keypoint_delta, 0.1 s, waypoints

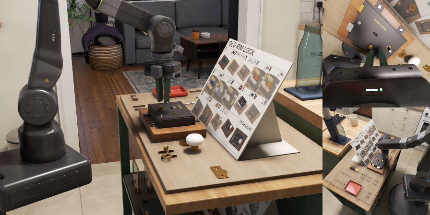R -3 423 1374, 0 100 -1, 83 -1 -56, 15. Base. Camera 542, -1 31 95, 100 2 0

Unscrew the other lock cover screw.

R503500526517500514482500487 B500500500
